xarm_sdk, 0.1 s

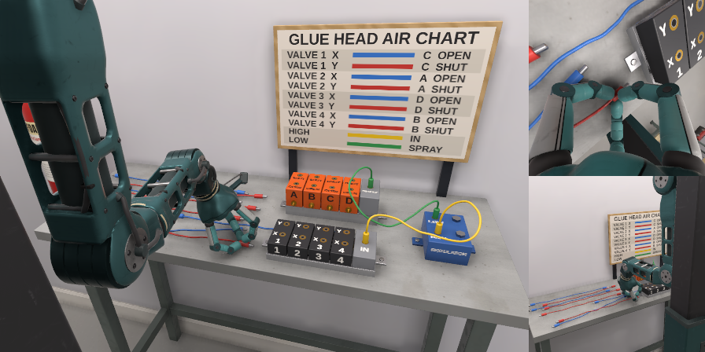R 375 -23 9, 5 -46 -88, -81 -53 24, 9, tips 0 -13 136, 9 5 134, -13 8 136. Base. Camera -189 -326 534, 80 35 -48, 37 -93 -5
arm.set_servo_cartesian([374.7, -23.5, 8.9, 165.1, -23.7, -50.5])
arm.set_gripper_position(54)
arm.move_thumb(0.0, -13.1, 135.9)
arm.move_index(9.3, 5.4, 133.7)
arm.move_middle(-13.2, 7.6, 135.6)
base.move(0.0, 0.0, 0.0)

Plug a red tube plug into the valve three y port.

arm.set_servo_cartesian([375.1, -26.9, 39.6, 170.1, -23.6, -54.5])
arm.set_gripper_position(0)
arm.move_thumb(0.0, -10.1, 133.9)
arm.move_index(10.3, 6.4, 135.7)
arm.move_middle(-9.2, 3.6, 132.6)
base.move(-0.1, 0.0, 0.0)
